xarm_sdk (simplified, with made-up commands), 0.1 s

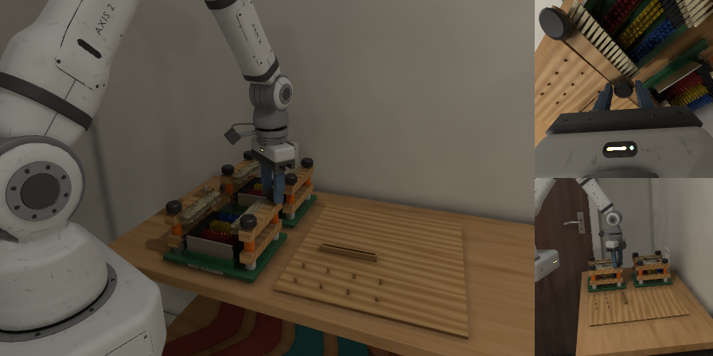R 537 49 129, 0 0 -100, 31 95 1, 40. Camera -41 -498 491, 66 65 -38, 69 -72 -2
arm.set_servo_cartesian([536.6, 49.3, 129.0, 179.7, 0.2, 162.0])
arm.set_gripper_position(312)

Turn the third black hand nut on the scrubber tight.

arm.set_servo_cartesian([536.8, 49.4, 129.7, 179.7, 0.2, 168.0])
arm.set_gripper_position(3)
